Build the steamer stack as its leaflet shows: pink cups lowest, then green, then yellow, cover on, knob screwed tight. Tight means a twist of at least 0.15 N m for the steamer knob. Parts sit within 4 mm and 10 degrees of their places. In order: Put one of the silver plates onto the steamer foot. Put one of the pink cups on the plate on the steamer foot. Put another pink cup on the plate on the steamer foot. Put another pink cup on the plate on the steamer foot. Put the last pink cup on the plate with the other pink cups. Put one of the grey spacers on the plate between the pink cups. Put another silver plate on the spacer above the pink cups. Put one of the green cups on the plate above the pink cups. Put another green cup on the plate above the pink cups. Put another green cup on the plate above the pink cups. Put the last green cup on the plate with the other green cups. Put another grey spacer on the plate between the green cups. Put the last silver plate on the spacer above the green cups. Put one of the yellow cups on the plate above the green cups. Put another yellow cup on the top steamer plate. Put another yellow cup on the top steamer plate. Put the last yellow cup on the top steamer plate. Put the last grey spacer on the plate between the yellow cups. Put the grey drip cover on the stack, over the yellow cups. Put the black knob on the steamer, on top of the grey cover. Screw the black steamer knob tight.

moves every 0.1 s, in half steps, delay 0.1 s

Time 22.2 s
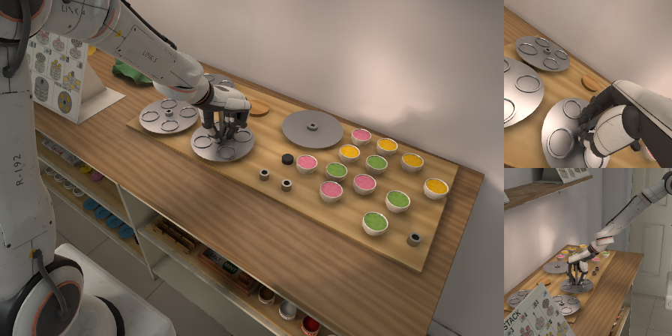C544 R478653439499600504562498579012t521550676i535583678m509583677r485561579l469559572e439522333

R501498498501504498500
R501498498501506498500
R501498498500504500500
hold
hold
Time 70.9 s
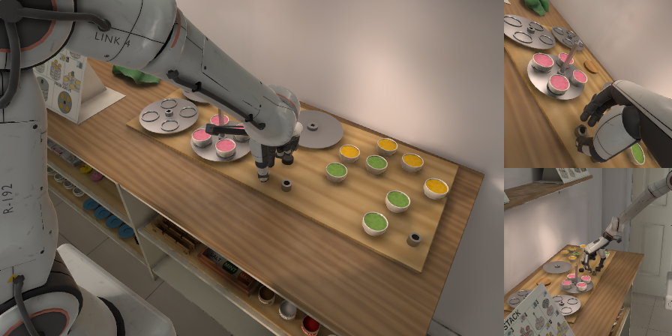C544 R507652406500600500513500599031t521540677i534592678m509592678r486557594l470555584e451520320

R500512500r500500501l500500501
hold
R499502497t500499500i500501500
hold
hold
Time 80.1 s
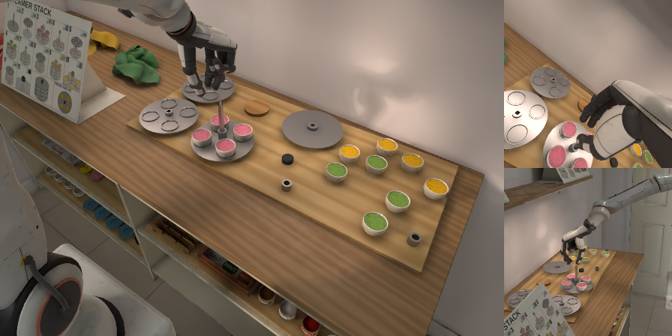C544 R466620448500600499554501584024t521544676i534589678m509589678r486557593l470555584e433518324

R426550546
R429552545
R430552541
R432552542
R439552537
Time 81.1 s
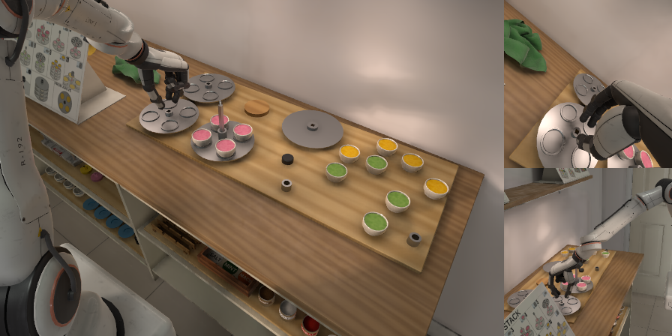C544 R435644468501600499553500584024t521544676i534589678m509589678r486557593l470555584e426528347

hold
R501498498
hold
R501500498
R502502496502498501500
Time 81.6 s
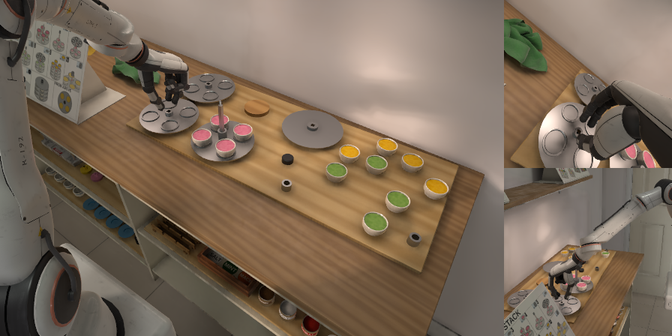C544 R435645468500600500554500584024t521544676i534589678m509589678r486557593l470555584e426529347

R500508496502496501500
R500510496
R502510496
R501508498
R501508498
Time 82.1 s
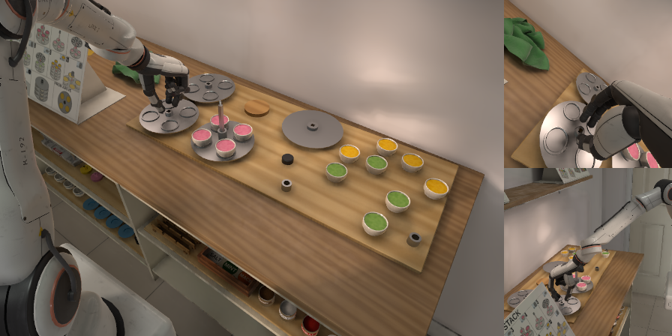C544 R435648468500600500552500585024t521544676i534589678m509589678r486557593l470555584e426529348

R499508497
R501508498
R501508498
R502508496
R500508496
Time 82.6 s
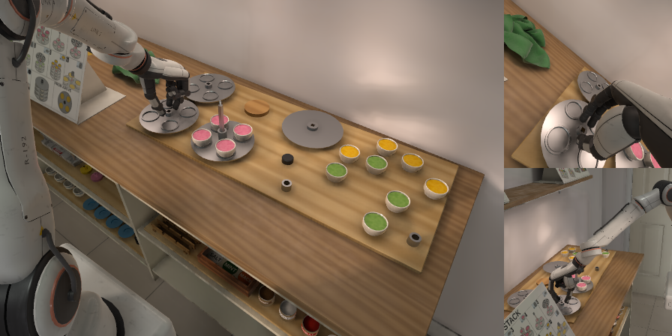C544 R435651468500600500552500585024t521544676i534589678m509589678r486557593l470555584e426530349

R501508498
R501508498
R501508498
R501498498
hold
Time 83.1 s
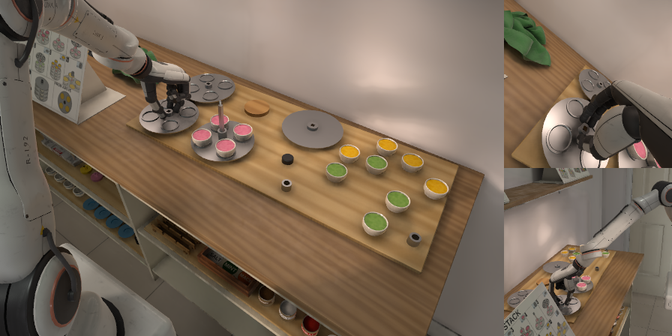C544 R435653468500600500552500585023t521544676i534588678m509589678r486557593l470555584e426531350

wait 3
Ri499501501
Rt500499501
R499498497t500504500i500496500m500495500
Ri500494500
Rt500506500i500494500m500495500
Rt500500499i500499500m500499500
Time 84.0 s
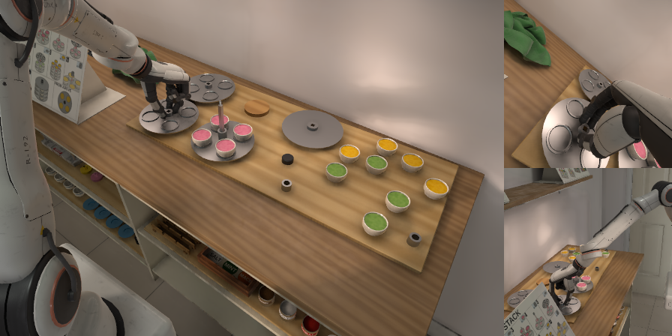C544 R435653468500600500552500585018t521547677i534585679m509586678r486557593l470555584e426531350

Rt501510497i499495498m499495498r500500498l500500499
Rt502520493i498490496m499490495r500500496l501500496
Rt503527491i498487495m499487494r500500496l501501496
Rr500500496l501501496
R502486496t502518495i499491497m500491497r500500496l501501496
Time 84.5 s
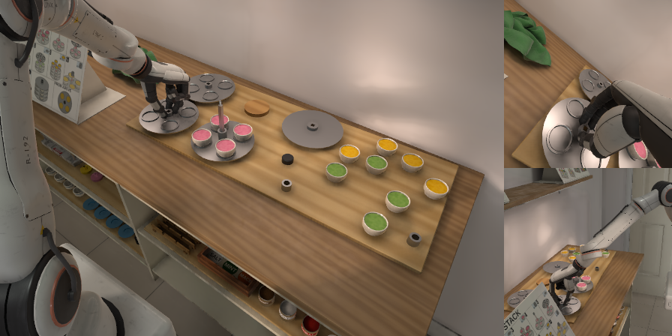C544 R435653468500600500552500585013t521549676i534583678m509584677r486557589l470556580e426531350

R501468498t502517495m500492497r500501496
R501442498t501518494i498491497m500491496r500501496l500501497
R499420497t502521493i497490496m499489495r499501496l500501497
R503404495t502524492i497488496m499488495r499501496l500501497
R506400492t503525491m499488494r499501497l500501497
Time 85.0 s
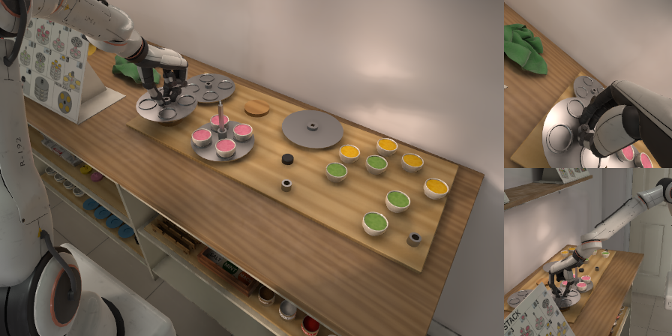C544 R435640468500600501552499585014t521549676i534584678m508584678r486558583l470558575e426527345

R521400486498498499500r500502498l500501498
R538408472i498487495r500502498l500501499
R558424460499496502500
R571442451499496502500
R584462443498496499500
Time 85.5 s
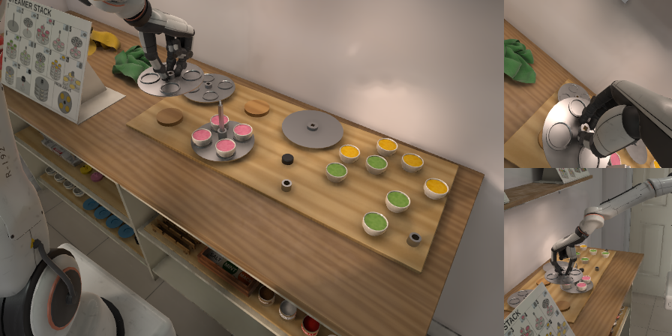C544 R447615460500600500550500587012t522550676i534583678m508584677r486560580l469559573e430520329

R585476442498496499500
R587486443500496500500t501524491r499501499
R587490443500496500500
R581500444
R571510451498498499500
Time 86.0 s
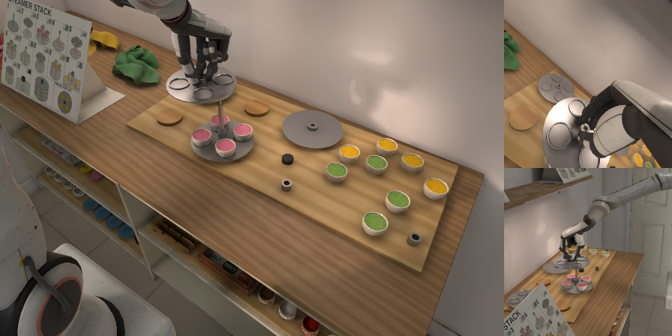C544 R470612445500600501547500588012t522550676i534583678m508584677r485561580l469559572e434516317

R551520465
R528524480
R509518491
hold
R502498496
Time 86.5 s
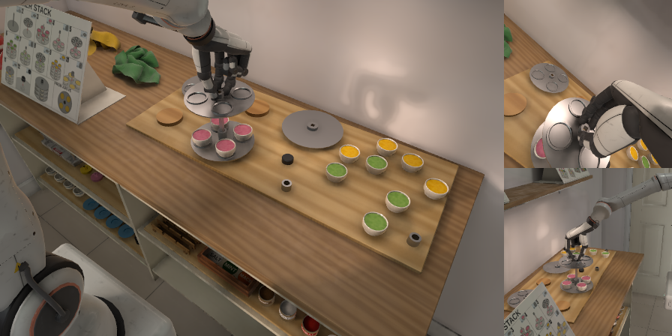C544 R478618440500600500546500589012t522550676i534583678m508584677r485561580l469559572e435516316

hold
hold
R499498497500498500500t500524492
R499502497500496500500
R501506498
R501508498
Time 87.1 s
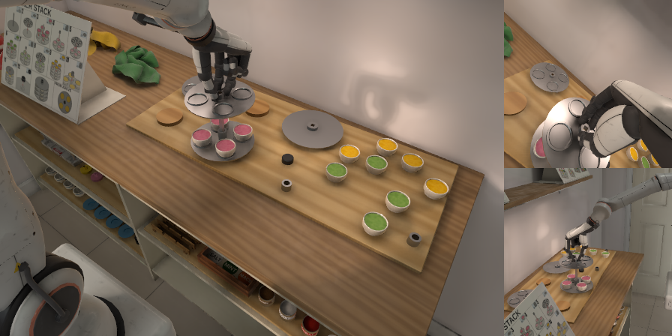C544 R478618440500600500545500589012t521550676i534583677m508584677r485561580l469559572e435516317

R499506497
R499506497
R499506497
R501508498
R501506498
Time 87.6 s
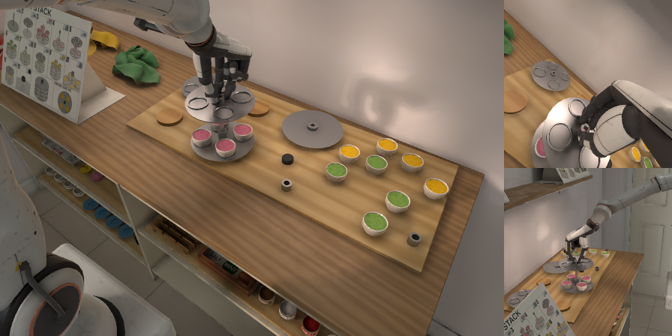C544 R478621440500600500545500590012t521550676i534583677m508584677r485561580l469559572e435517318

R501506498
R499506497
R500508496
R500506496
R501506498
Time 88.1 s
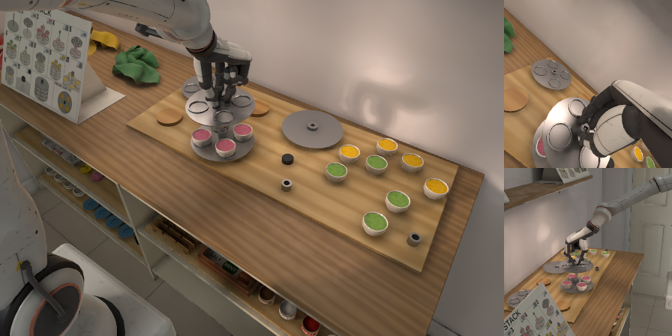C544 R478624440500600500545500590012t521550676i534583677m508584677r485561580l469559572e436517319

R501504498
hold
hold
hold
R499506497t503525491
R501520498
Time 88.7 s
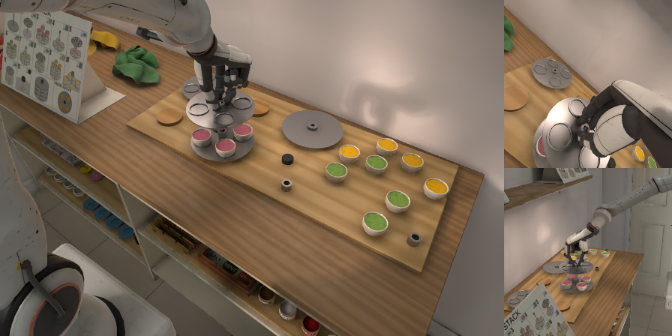C544 R478625440500600500545500590012t521550676i534583677m508584677r485561580l469559572e436517320

R501536498
R501546498
R501552498
R501552498503502499500
R501542498
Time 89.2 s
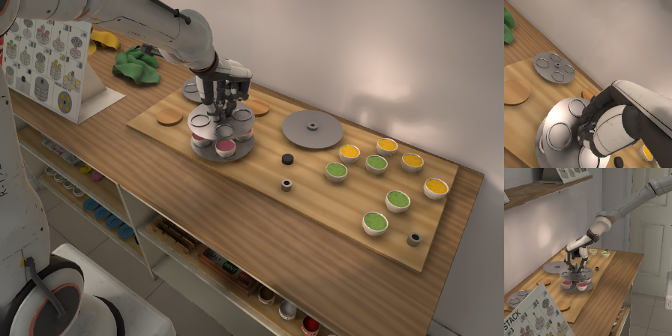C544 R478638440500600499545501589012t522550676i534583677m508584677r485561580l469559572e438519326

R499530497500502500500
R501514498
R501502498
hold
hold
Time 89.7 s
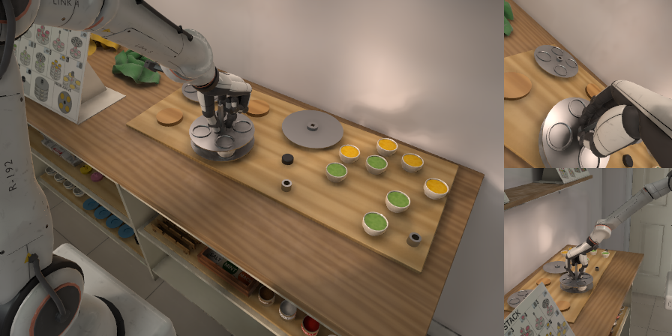C544 R478644440500600499546501589012t522550676i534583677m508584677r485561580l469559572e439520328

R501498498t501517494i498492497m500492496
Rt500505498i499498499m500498499
Rt500499500i500501500m500501500
Rt500499500i500501500m500501500
Rt500499500i500502500m500502500
